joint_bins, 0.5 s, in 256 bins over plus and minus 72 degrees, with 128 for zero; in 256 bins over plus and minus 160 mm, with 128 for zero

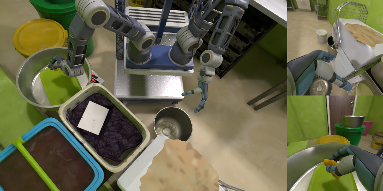R joints 58 38 1 122 87 -55 38, 319 -622 627, 6 -74 -67, -100 -6 -1, 16, tips 13 22 105, 20 50 105, 5 51 106, -8 34 53. L joints -69 -16 -66 146 18 -7 47, 590 83 776, 38 -71 -58, -70 -64 32, 81, tips 13 10 103, 18 -89 104, 3 -89 105, -11 -90 102. Torso joints 229. Camera 898 -234 1520, -41 12 -90, 3 99 12

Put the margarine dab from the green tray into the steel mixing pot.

122 99 133 145 113 141 118 2 128 128 128 128 128 128 128 128 128 128 128 129 128 128 128 128 128 128 128 255 128 128 128 128 128 128 128 128 128 128 128 128 128
